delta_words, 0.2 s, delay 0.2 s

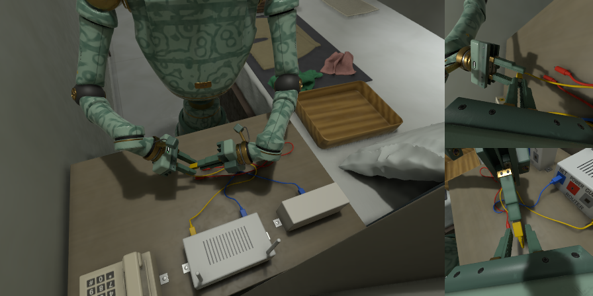R -83 615 363, 70 71 2, 3 -1 -100, 27. L -49 601 363, -91 42 -3, 42 91 1, 7. Base. Camera 702, 2 82 58, 100 -2 0

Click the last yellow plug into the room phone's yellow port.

R right 0 tipaway 0 close 27 L near 1 tipaway 0 open 24 B500500500
